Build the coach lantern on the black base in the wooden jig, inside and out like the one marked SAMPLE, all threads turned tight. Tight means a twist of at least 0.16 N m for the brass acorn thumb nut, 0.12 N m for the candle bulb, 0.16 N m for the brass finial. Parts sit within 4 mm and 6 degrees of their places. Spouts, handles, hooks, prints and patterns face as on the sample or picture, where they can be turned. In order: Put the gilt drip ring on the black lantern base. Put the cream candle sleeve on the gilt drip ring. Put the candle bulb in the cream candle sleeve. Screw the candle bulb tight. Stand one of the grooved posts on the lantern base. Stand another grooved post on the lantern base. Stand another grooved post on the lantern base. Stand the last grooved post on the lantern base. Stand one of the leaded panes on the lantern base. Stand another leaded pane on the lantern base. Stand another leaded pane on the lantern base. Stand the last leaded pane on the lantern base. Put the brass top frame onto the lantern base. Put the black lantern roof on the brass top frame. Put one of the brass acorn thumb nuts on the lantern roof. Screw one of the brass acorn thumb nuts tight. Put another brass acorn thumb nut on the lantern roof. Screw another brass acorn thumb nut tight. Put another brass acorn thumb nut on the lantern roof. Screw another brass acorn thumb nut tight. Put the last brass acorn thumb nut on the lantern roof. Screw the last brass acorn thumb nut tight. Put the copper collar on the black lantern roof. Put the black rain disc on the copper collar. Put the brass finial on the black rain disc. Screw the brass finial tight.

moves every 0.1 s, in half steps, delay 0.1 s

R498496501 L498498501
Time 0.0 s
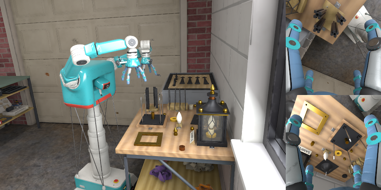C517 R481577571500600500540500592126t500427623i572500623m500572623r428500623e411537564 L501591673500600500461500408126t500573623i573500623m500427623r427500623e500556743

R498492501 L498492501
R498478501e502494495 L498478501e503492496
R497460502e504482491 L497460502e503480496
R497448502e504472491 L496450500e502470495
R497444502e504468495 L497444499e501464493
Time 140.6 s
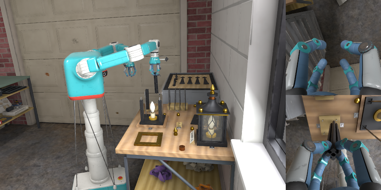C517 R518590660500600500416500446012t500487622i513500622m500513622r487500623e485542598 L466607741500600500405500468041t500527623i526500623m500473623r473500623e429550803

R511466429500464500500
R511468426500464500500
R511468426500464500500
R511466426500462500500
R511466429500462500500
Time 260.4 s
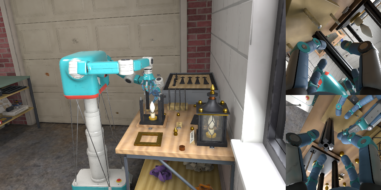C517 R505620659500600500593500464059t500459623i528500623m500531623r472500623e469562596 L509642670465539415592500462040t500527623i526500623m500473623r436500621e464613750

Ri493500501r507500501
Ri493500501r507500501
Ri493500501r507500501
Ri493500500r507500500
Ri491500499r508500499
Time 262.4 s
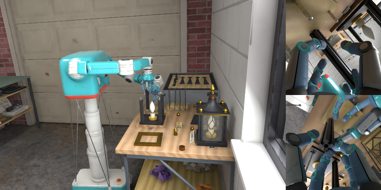C517 R505620659500600500593500464059t500459623i507500623m500531623r493500623e469562596 L508640668466545418592500462040t500527623i526500623m500473623r436500621e465612751

R487498505 L485496505
R481496506 L481498508
R477496509i499500500 L479498508
R472496512r500500501 L473498509r501500500
R468496514 L469498510r501500500
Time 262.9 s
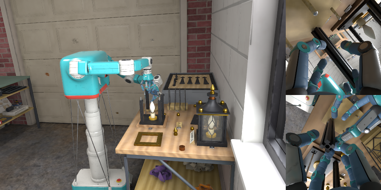C517 R504620659501600500593499463059t500459623i507500623m500531623r494500623e469562595 L506640669467545417593502463040t500527623i526500623m500473623r435500621e463614754

R462496516i498500499r499500501 L465498511
R459498518i497500498r498500501 L462496514
R462498516 L465496511
hold
R472498512499498504500i499500500r498500500 L475498507r501500500
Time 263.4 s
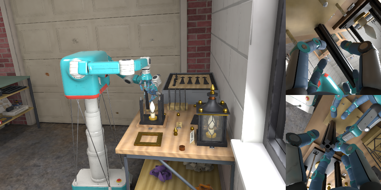C517 R502620660502600500593498463059t500459623i507500623m500531623r494500623e469562595 L504640670467545417594504465040t500527623i526500623m500473623r433500621e461616757

hold
Rr496500500
Rr496500501
R470496514r495500502 L473496507r502500501
R468496515r495500503 L471496508r501500500
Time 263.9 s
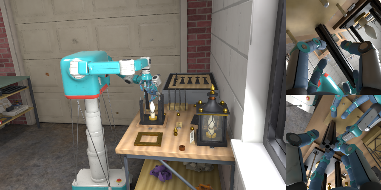C517 R502620660501600500593499462059t500459623i507500623m500531623r494500622e469562595 L504640670467545417594504465040t500527623i526500623m500473623r433500621e461616757

R466496515 L469496508
R464498515 L467496509
R463498518 L467496509
R461498518 L465494509
R459498518 L463494509
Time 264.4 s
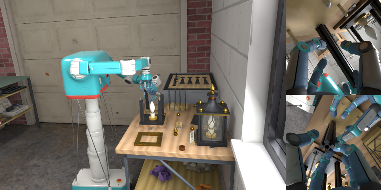C517 R502620660501600499593499462059t500459623i506500623m500531623r493500623e469561595 L504640670467545417594505466040t500527623i526500623m500473623r432500620e460616758

R457496519 L461494510r502500501
hold
R454496517
R454496517
Lr502500500
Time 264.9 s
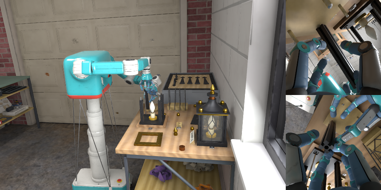C517 R502620661501600499593499462059t500459623i505500623m500531623r492500623e469561595 L504641670467545417594505466040t500527623i526500623m500473623r430500620e458618760

R456496517i503500501r502500499
R462496514i504500501r503500499 L467492509r501500500
R468496513i505500502r504500499 L475492505
R472496512i505500502 L478494504
R474496513 L480494504
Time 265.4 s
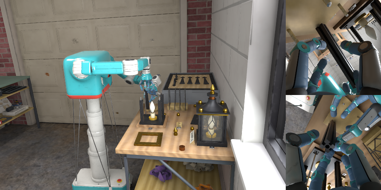C517 R502620660501600499593498463059t500459623i507500623m500531623r494500623e469560594 L504640670467545417594505466040t500527623i526500623m500473623r432500620e458617760

R478498513r502500500 L482496504
R480498512 L484496503
R484498511 L488496502
R488498511 L490498502
R490500510 L494498501
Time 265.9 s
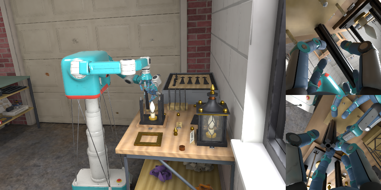C517 R501620660502600499593498463059t500459623i509500624m500531623r496500623e469561595 L504640670467545417594504465040t500527623i526500623m500473623r433500621e460616758

R494500509 L498500498
R496500509 L498500498
R495498507i496500499r495500500 L500498500
R497498505i495500499r493500501 L502498498
R498498502i494500498r493500500 L502498498
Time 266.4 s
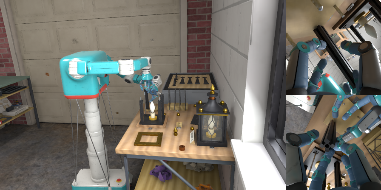C517 R502620660500600499593499463059t500459623i507500623m500531623r493500624e469562596 L505640669466545418593502463040t500527623i526500623m500473623r433500620e462614754

R500498500r494500500 L504496497
R502498500i498500499r497500500 L504496497
Ri501500500r501500500
Ri503500501r504500500 L500498500
Ri503500501r505500500
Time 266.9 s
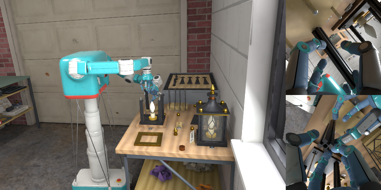C517 R503620660500600500593500463059t500459623i504500622m500531623r489500623e469562597 L506640669466545418592500462040t500527623i526500623m500473623r432500620e463614753

hold
L500498502
Ri501500500 L500502510
L502504518
L502506522
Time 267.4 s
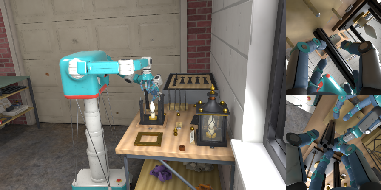C517 R503620660500600500593500463059t500459623i506500623m500531623r493500623e469562597 L506641670466545418592500462040t500527623i526500623m500473623r432500620e463613753

L500506520
L487502517
L474498513
L468498513
L466498513
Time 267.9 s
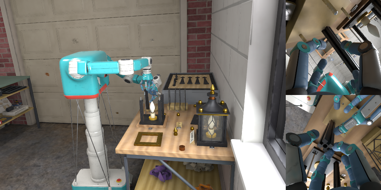C517 R503620660500600500593500463059t500459623i507500623m500531623r493500623e469562597 L504642675466545418592500462040t500527623i526500623m500473623r432500620e461615757

L468498513
L470498512
L481496506
hold
L498496500
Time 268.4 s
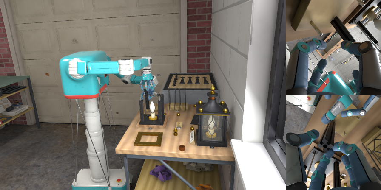C517 R503620660500600500593500463059t500459623i507500623m500531623r493500623e469562597 L497642677466545418593500462040t500527623i526500623m500473623r432500620e456618764

hold
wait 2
Rt500510500i507500500m500514500r493500500
hold
Ri507500500m500513500r493500500
Ri507500500r493500500
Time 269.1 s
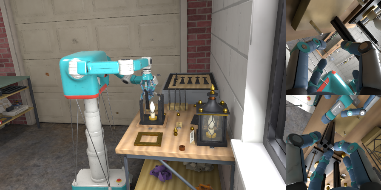C517 R503620660500600500593500463061t500465623i510500623m500540623r489500623e469562597 L497642677466545418592500462040t500527623i526500623m500473623r432500620e456618764

Rt500502500i508500500r493500499
Rt500503499i509500500r492500499
Rt500504499i509500500r491500500
Rt500504499i506500501
Rt500504499
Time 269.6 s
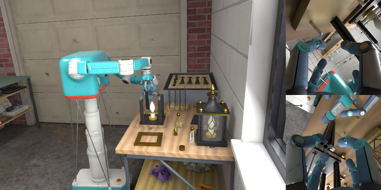C517 R503620660500600500593500463064t500468623i521500623m500546623r480500622e469562597 L497642677466545418592500462040t500527623i526500623m500473623r432500620e456618764

Rt500504499
Ri501500500
hold
Rt500503500
R488496502t500502500
R477496507
R470498512t500499500
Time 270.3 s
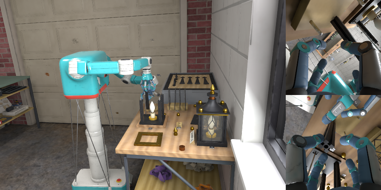C517 R502620660500600500593500463062t500470623i525500623m500546623r475500623e469562596 L497642677466545418592500462040t500527623i526500623m500473623r432500620e456618764

R466498513
R467496511t500498500
R473496507
R483498505
R493498504
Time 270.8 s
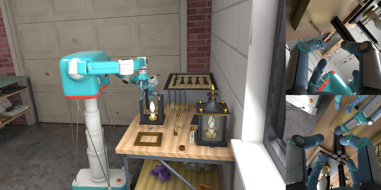C517 R494620663500600500593500463064t500469623i525500623m500546623r475500623e469562596 L497642677466545418592500462040t500527623i526500623m500473623r432500620e456618764

hold
hold
Ri492500500r508500501
Ri493500501r507500501
Ri493500501r507500501
Ri493500500r507500500
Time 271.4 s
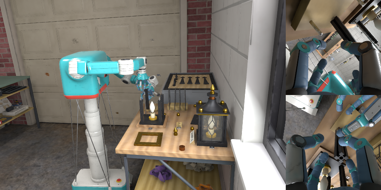C517 R494620663500600500593500463064t500469623i521500624m500546623r479500624e469562596 L497642677466545418592500462040t500527623i526500623m500473623r432500620e456618764

Ri493500500r507500500
Ri492500500r508500500
Ri491500499r509500499
hold
Ri496500499
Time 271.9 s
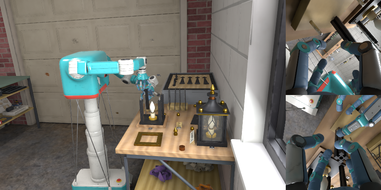C517 R494620664500600500593500463064t500469623i511500624m500546623r489500624e469562596 L497642677466545418592500462040t500527623i526500623m500473623r432500620e456618764

hold
hold
R498496498 L498498498
R495496497 L495498497 B501500503
R491498496 L491498496 B503500506
R487498496500502500500 L489498494500502500500e493508495 B505500510
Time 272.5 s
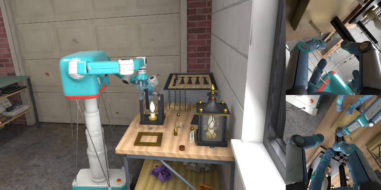C517 R494620663500600500593500463064t500469623i507500623m500546623r493500623e469562596 L497642677466545418592500462040t500527623i526500623m500473623r432500620e456618764

R483498495 L485498495 B507500514
R480496494500502500500 L480496494500502500500 B508501517
R478498490500504500500 L480498491500504500500 B509501518
R477498485500506500500 L479498485500506500500 B510502518
R475498479500508500500 L479498479500506500500 B511503519
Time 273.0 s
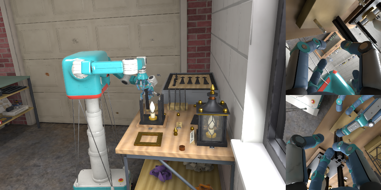C517 R494620666500600500594500466064t500469623i507500623m500546623r494500623e477562596 L497642679468545417593500464040t500527623i526500623m500473623r432500620e454620765

R473498477500508500500 L476496475500508500500 B512504519
R471496473500508500500 L475496473500508500500 B513505518
R469496471500508500500 L475496470500510500500 B513506517
R470498470500510500500 L476498468500510500500 B513507516
R470498470500510500500 L474498467500510498500 B513508515
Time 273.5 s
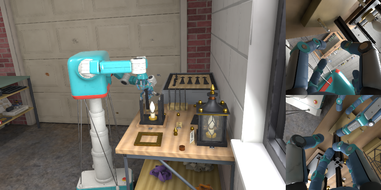C517 R494620667500600500595500468064t500469623i507500623m500546623r494500623e490562595 L497642681470545416594500466040t500527623i526500623m500473623r432500620e452621766

R469498469500510500500 L473498469500510500500 B514509515
R469496471500510500500 L475498470500510500500 B514510513
R472498472500510500500 L480496472500510500500 B513511509
R475498472500510500500 L479496470500510500500 B512511508
R475496475500508500500 L479496473500508500500 B512512507
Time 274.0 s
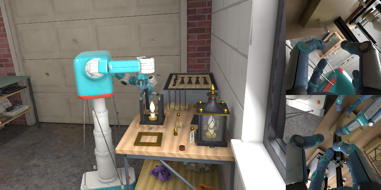C517 R494620666500600500594500467064t500469623i507500623m500546623r494500623e502562595 L497642680469545416594500465040t500527623i526500623m500473623r432500620e453621766

R477496481500506500500 L481496479500506500500 B511512507
R483498485500506500500 L487498483500506500500 B510513505
R485498485500506500500 L489498485 B509513505
R487496489 L489498489500504498500 B508514503
R492496493500502500500 L493496491 B506514501
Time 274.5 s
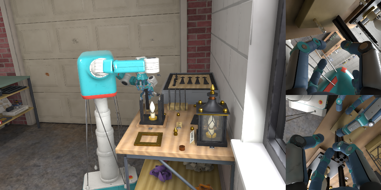C517 R493620665500600500594500465064t500469623i507500623m500546623r494500623e509562595 L497642678468545417593500464040t500527623i526500623m500473623r432500620e454622764

R494498496 L496496494500502500500
hold
R498498498
hold
hold
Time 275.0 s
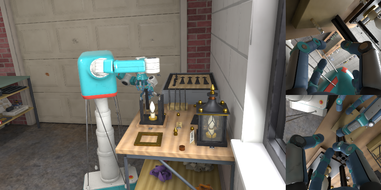C517 R493620664500600500593500464064t500469623i507500623m500546623r494500623e510562594 L496642677467545417593500462040t500527623i526500623m500473623r432500620e455622764

Lr501500502 B500500500
Lr510500502
Lr510500502
Lr510500502
Lr508500501
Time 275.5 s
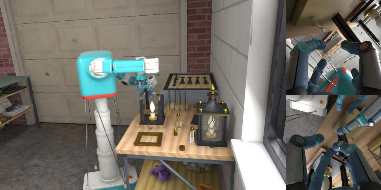C517 R491620663500600500593500464064t500469623i507500623m500546623r494500623e509562593 L495642677466546418593500462040t500527623i526500623m500473623r439500622e455622764

hold
Lr504500500
hold
hold
R502498500 L501492492496500502500
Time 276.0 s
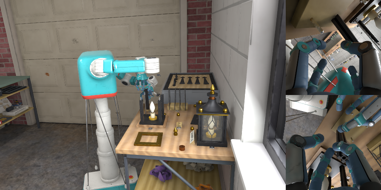C517 R493620663500600500593500464064t500469623i507500623m500546623r494500623e509562594 L496642677466545418593500462040t500527623i526500623m500473623r446500623e455622764

R504496500 L499488484494500504500
R504496498 L499486480492500503500
R504496498 L501486480492500501500
R504498498 L502486478492500503500
R504498498 L501486480492500503500
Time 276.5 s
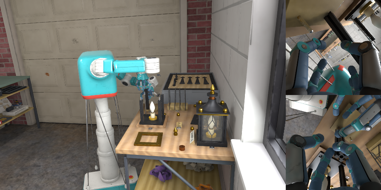C517 R494620663500600500593500464064t500469623i507500623m500546623r494500623e509561593 L497640673465540415593500462040t500527623i526500623m500473623r447500623e456622761

L501490488
R500496500 L498494496
R500496500500502500500 L498496498
hold
R498498498m500490500
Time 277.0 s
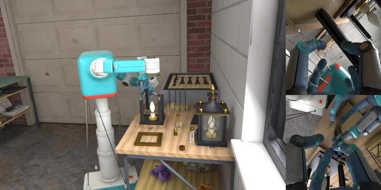C517 R495619663500600500593500464064t500469623i507500623m500546623r493500623e509561593 L497638671465536414593500462040t500527623i526500623m500473623r447500623e456622759

hold
Ri499500499r499500499
hold
Ri498500499 L498498500
hold
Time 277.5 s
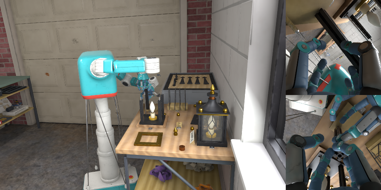C517 R495620663500600500593500463055t500469623i507500623m500537623r493500622e509562593 L497638670465536414593500462040t500527623i526500623m500473623r447500623e456622758

Rr499500502
hold
Ri501500500r502500501
Ri502500501r501500500
hold
